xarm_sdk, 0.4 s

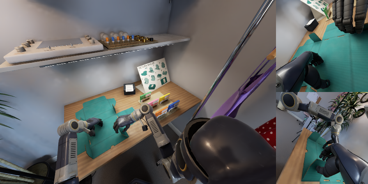R 424 -104 60, 11 32 -94, 29 90 34, 27, tips 15 25 125, 21 67 125, 4 67 125, -12 68 122, -28 70 109. L 543 30 17, 1 0 -100, -64 77 0, 61, tips 15 -7 125, 21 -83 125, 4 -84 125, -12 -86 122, -28 -88 109. Base. Camera 100 -45 652, 66 -40 -64, -52 -86 0
right.set_servo_cartesian([424.1, -103.9, 60.2, 160.2, 0.2, 162.0])
right.set_gripper_position(237)
right.move_thumb(14.7, 25.3, 125.0)
right.move_index(21.0, 67.2, 125.5)
right.move_middle(4.2, 66.8, 125.1)
right.move_ring(-12.4, 67.7, 121.7)
right.move_little(-27.6, 70.2, 109.2)
left.set_servo_cartesian([543.2, 30.0, 17.1, -179.9, 0.4, -140.0])
left.set_gripper_position(544)
left.move_thumb(15.1, -7.2, 124.6)
left.move_index(21.3, -83.1, 125.2)
left.move_middle(4.2, -84.0, 124.9)
left.move_ring(-12.5, -86.0, 121.8)
left.move_little(-27.7, -88.2, 109.4)
base.move(0.0, 0.0, 0.0)

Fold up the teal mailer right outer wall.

right.set_servo_cartesian([424.4, -74.4, 32.7, 160.1, 0.0, 161.9])
right.set_gripper_position(223)
right.move_thumb(15.7, 27.3, 124.0)
right.move_index(20.9, 67.0, 125.0)
right.move_middle(4.3, 66.9, 125.2)
right.move_little(-27.5, 70.8, 109.3)
left.set_servo_cartesian([539.9, 32.9, -1.1, -181.4, 0.2, -140.0])
left.set_gripper_position(567)
left.move_thumb(15.2, -9.7, 125.2)
left.move_index(20.1, -90.4, 125.5)
left.move_middle(3.3, -87.7, 126.5)
left.move_ring(-12.5, -86.5, 121.8)
left.move_little(-27.6, -88.2, 109.4)
base.move(0.1, 0.0, 0.0)
